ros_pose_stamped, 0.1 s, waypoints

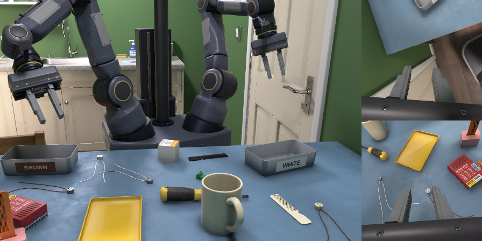R 404 -392 1079, 63 30 -71, 31 -94 -13, 32. L 276 303 1122, 31 15 -94, -56 -77 -31, 32. Base. Camera 1216 -346 1304, -90 31 -30, 32 95 0
right_pose: {position: {x: 0.4043, y: -0.3925, z: 1.0788}, orientation: {x: -0.918, y: -0.121, z: -0.359, w: 0.117}}
right_gripper: {position: 0.0320}
left_pose: {position: {x: 0.2759, y: 0.3031, z: 1.1224}, orientation: {x: -0.933, y: 0.315, z: -0.126, w: 0.122}}
left_gripper: {position: 0.0321}
base: {forward: 0.0000, left: 0.0000, turn_left: 0.000}

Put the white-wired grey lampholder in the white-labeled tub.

right_pose: {position: {x: 0.4519, y: -0.3234, z: 1.0290}, orientation: {x: -0.933, y: -0.231, z: -0.262, w: 0.091}}
left_pose: {position: {x: 0.2750, y: 0.3030, z: 1.1226}, orientation: {x: -0.933, y: 0.315, z: -0.125, w: 0.122}}
base: {forward: 0.0006, left: 0.0001, turn_left: 0.001}
